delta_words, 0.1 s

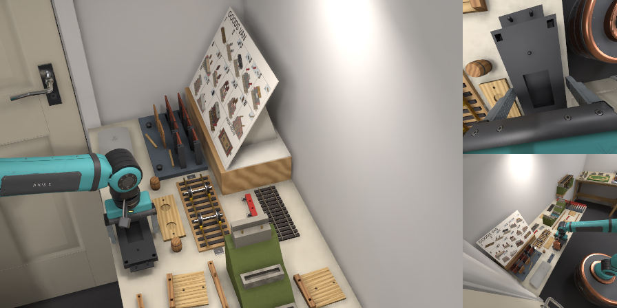R -301 1208 1072, 0 100 0, -96 0 -29, 100. Base. Camera 1243, -3 66 75, 100 4 0

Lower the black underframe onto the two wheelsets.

R right 0 cw 1 close 21 B500500500
